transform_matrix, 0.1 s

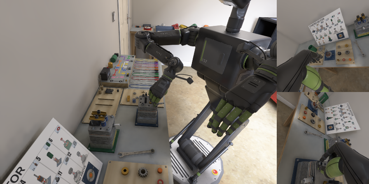R 406 -19 133, 15 -21 -97, 85 53 2, 0, tips 14 36 124, 17 59 126, 7 44 71, -10 40 63, -21 39 56. L 405 344 339, 0 0 -100, -100 0 0, 96, tips 15 12 123, 21 -106 124, 4 -106 125, -13 -107 122, -28 -104 102. Base. Camera 780 530 652, -36 -74 -56, -90 43 2
right matrix: -0.508 0.848 0.151 0.406 0.822 0.529 -0.209 -0.019 -0.257 0.017 -0.966 0.133; gripper: 0.000; thumb: 0.014 0.036 0.124; index: 0.017 0.059 0.126; middle: 0.007 0.044 0.071; ring: -0.010 0.040 0.063; little: -0.021 0.039 0.056
left matrix: 0.001 -1.000 -0.002 0.405 -1.000 -0.001 -0.002 0.344 0.002 0.002 -1.000 0.339; gripper: 0.096; thumb: 0.015 0.012 0.123; index: 0.021 -0.106 0.124; middle: 0.004 -0.106 0.125; ring: -0.013 -0.107 0.122; little: -0.028 -0.104 0.102
base: 0.000 0.000 0.000

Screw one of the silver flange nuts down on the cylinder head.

right matrix: -0.130 0.990 0.051 0.406 0.957 0.139 -0.254 -0.018 -0.258 0.016 -0.966 0.134; thumb: 0.017 0.049 0.120; index: 0.018 0.045 0.121; middle: 0.007 0.044 0.069; ring: -0.010 0.040 0.060; little: -0.020 0.040 0.055
left matrix: 0.001 -1.000 -0.003 0.405 -1.000 -0.001 -0.003 0.345 0.003 0.003 -1.000 0.339
